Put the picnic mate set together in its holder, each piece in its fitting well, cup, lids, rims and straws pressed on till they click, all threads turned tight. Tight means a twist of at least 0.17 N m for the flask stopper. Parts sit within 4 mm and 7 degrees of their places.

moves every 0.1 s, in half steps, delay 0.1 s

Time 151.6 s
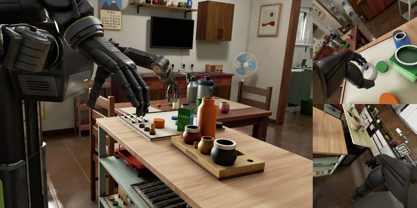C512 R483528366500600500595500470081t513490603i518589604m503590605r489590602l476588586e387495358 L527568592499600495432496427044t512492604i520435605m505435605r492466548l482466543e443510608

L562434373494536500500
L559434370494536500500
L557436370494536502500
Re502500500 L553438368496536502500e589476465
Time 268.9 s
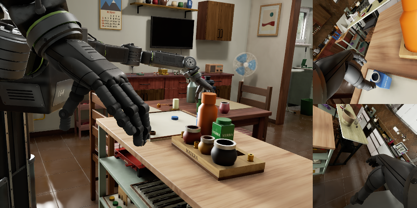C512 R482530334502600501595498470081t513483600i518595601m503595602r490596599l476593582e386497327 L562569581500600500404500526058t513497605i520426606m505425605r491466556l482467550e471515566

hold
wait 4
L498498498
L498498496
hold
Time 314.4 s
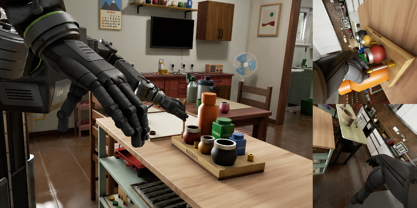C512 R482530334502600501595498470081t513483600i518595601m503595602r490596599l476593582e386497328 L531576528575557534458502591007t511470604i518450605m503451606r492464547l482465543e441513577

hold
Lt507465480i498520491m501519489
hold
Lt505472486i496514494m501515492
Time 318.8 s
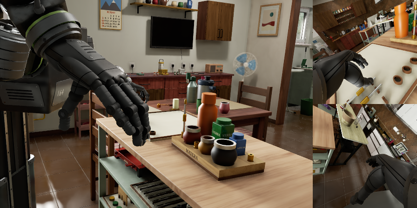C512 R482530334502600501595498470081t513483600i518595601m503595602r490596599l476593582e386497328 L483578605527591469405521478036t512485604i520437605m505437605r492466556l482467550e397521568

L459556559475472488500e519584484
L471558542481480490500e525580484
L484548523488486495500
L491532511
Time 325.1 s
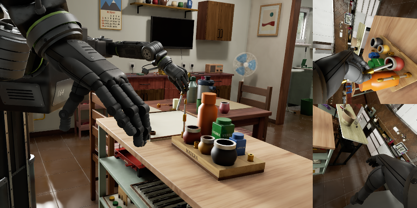C512 R482530334502600501595498470081t513483600i518595601m503595602r490596599l476593582e386497328 L530546520552582525452504588010t513474604i519451606m505451605r491464547l482464543e438509577

L548498406517540469500
L545526409515540469500
L541556417512536471500
L531590438508528479500
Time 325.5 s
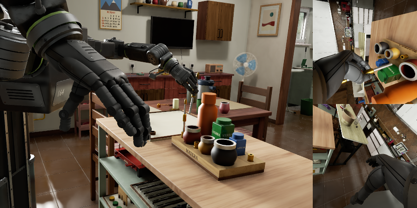C512 R482530334502600501595498470081t513483600i518595601m503595602r490596599l476593582e386497328 L538546506569570519472501596010t513474604i519451606m505451605r491464547l482464543e451510575

L517610459505518484500
L506608478
L499594492
L496564498e517514491
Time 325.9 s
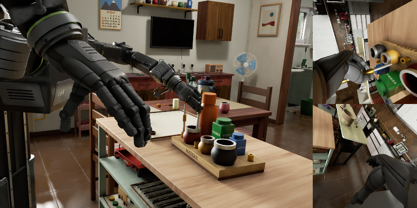C512 R483530334502600501595498470081t513483600i518595601m503595602r490596599l476593582e386497328 L542561499576564514482500598010t513474604i519451606m505451605r491464547l482464543e460514572

L496538500
L498518502
L498510502
hold
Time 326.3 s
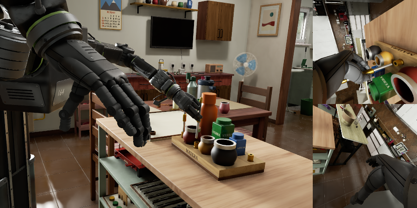C512 R482530334502600501595498470081t513483600i518595601m503595602r490596599l476593582e386497328 L541567499576563514482500598010t513474604i519451606m505451605r491464547l482464543e461516571

L498500500500502500500
hold
hold
hold
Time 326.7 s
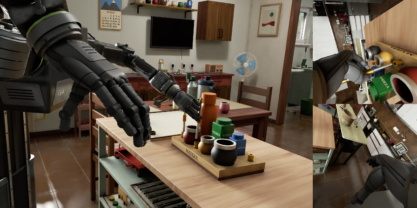C512 R482530334502600501595498470081t513483600i518595601m503595602r490596599l476593582e386497328 L542568499576563513483500598010t513474604i519451606m505451605r491464547l482464543e461516571

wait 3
L496498502t500488497i500506498m499504498
hold
hold
L496500502
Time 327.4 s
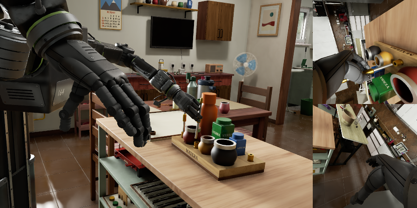C512 R482530334502600501595498470081t513483600i518595601m503595602r490596599l476593582e386497328 L541568499576563513483500599010t512473605i520452606m505450605r491464547l482464543e461516571

hold
hold
hold
L496504502498500496500
L494510504498500494500
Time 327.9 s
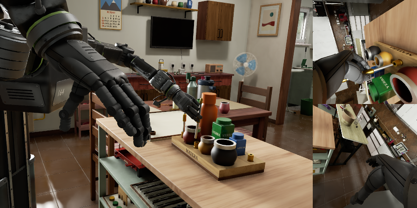C512 R482530334502600501595498470081t513483600i518595601m503595602r490596599l476593582e386497328 L541568499576563513483500599009t512473605i521452606m504450605r491464547l482464543e461516571

L492514503497500492500
L492512503497500492500
L492510501
L494506502498500494500
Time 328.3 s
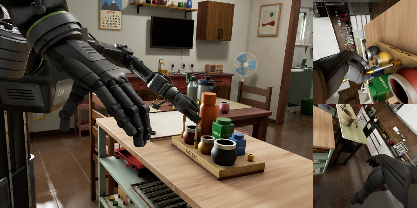C512 R482530334502600501595498470081t513483600i518595601m503595602r490596599l476593582e386497328 L540570499579560512483502598009t512473605i521452606m504450605r491464547l482464543e460517572

hold
hold
Lt502489496m500505498
hold
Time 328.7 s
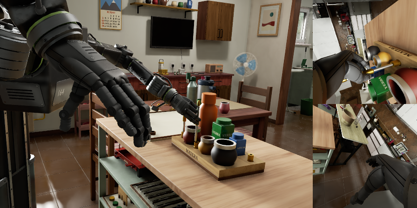C512 R483530334502600501595498470081t513483600i518595601m503595602r490596599l476593582e386497328 L540570499580559512483503598009t512473605i521452606m504450605r491464547l482464543e459517572

hold
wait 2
L500500500
L502500500
L504500498
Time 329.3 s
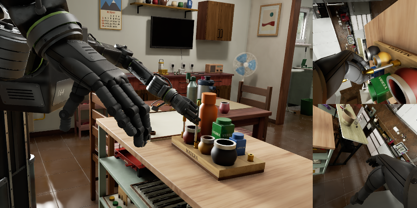C512 R482530334502600501595498470081t513483600i518595601m503595602r490596599l476593582e386497328 L540570499580559512483503598009t513473604i521452606m505450605r491464547l482464543e460517572

L504500498
L502502498
L500504500
L498508500
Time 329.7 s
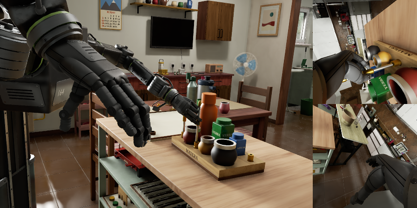C512 R483530334502600501595498470081t513483600i518595601m503595602r490596599l476593582e386497328 L541571499580559512483503598009t513473604i521452606m505450605r491464547l482464543e460518571

L498510500
L498514500
L498516500
L498514502
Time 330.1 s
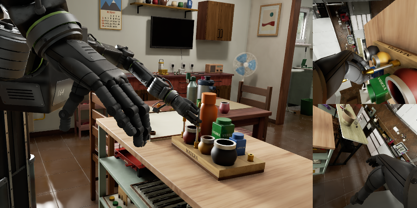C512 R482530334502600501595498470081t513483600i518595601m503595602r490596599l476593582e386497328 L541572499580559512483503598009t513473604i521452606m505450605r491464547l482464543e461518571

L498512502
L498510502
L498510500
L498510500
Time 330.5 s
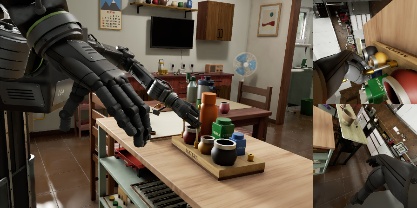C512 R482530334502600501595498470081t513483600i518595601m503595602r490596599l476593582e386497328 L541574499580559512483503598009t513473604i521452606m505450605r491464547l482464543e461519571

L498510500
hold
L498498502
Lt504489497
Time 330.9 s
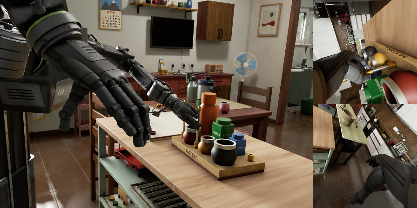C512 R482530334502600501595498470081t513483600i518595601m503595602r490596599l476593582e386496328 L541576499580559512483503598009t512473604i521452606m505450605r491464547l482464543e461520571

hold
hold
hold
hold
